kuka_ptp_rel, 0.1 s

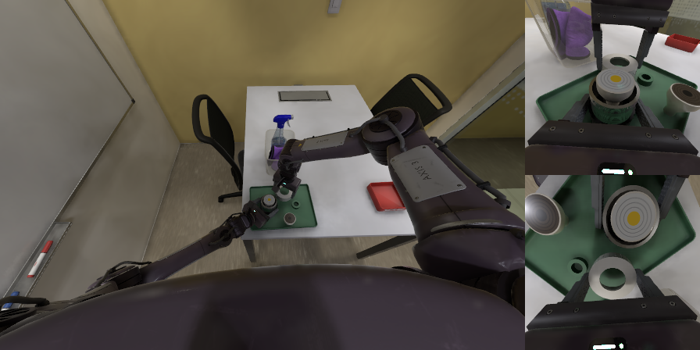R joints 83 15 -133 69 -45 8 -172, 518 -141 57, 0 0 -100, 61 79 0, 80. L joints 15 21 -67 72 5 3 -153, 468 -63 29, 58 -69 -42, -77 -64 0, 79. Torso joints 835. Base. Head -5 56. Camera 128 -5 784, 56 -5 -83, -8 -100 0

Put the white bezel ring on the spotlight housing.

R: PTP_REL {A1 3.21, A2 0.82, A3 -0.22, A4 3.22, A5 -0.94, A6 0.70, A7 1.38}
R: GRIP(64.8)
L: PTP_REL {A1 0.01, A2 0.05, A3 0.02, A4 0.11, A5 -0.03, A6 -0.06, A7 0.03}
L: GRIP(65.2)
